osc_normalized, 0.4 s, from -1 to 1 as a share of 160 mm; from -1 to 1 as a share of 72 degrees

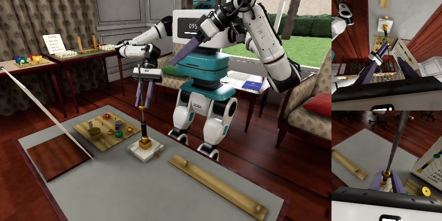R 509 6 241, 59 32 -74, 47 -88 0, 31. L 443 150 451, 25 -68 -69, 94 34 0, 80. Camera 966 573 604, -64 -60 -48, -68 73 -1

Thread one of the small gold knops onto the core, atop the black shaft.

[-0.001, -0.005, -0.366, 0.000, 0.000, 0.000, 0.99, 0.000, 0.000, 0.000, 0.000, 0.000, 0.000, -0.24]
